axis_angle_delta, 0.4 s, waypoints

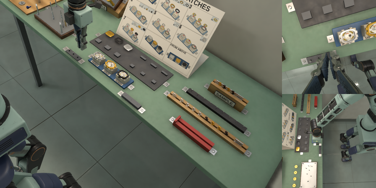R 479 135 901, 2 0 -100, 1 -100 0, 6. Base. Camera -3 -536 1616, 51 36 -78, 67 -73 11

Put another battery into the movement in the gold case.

position: 2.4 -8.2 0.9; rotation: 0.07 -1.00 -0.05 0.8; gripper: 0.7
base: 0.0 0.0 0.0
